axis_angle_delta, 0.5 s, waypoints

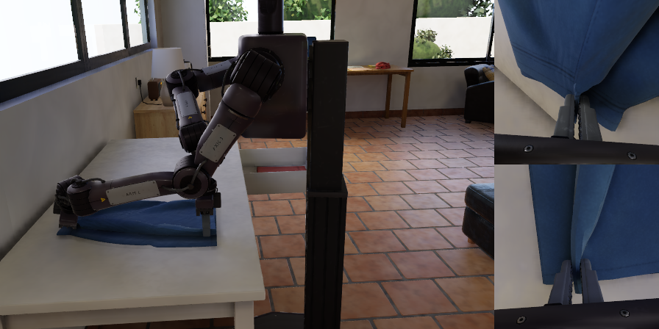R 233 132 203, 0 0 -100, 18 -98 0, 10. L 671 105 203, 45 -53 -72, -14 75 -64, 5. Base. Camera -30 1231 771, 12 -94 -31, -99 -12 -2

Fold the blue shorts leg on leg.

right position: -0.1 0.4 0.0; rotation: -0.80 0.60 -0.02 0.1; gripper: 2.3
left position: 0.0 0.2 0.3; rotation: -0.58 0.81 -0.05 0.1; gripper: 2.2
base: 0.0 0.0 0.0
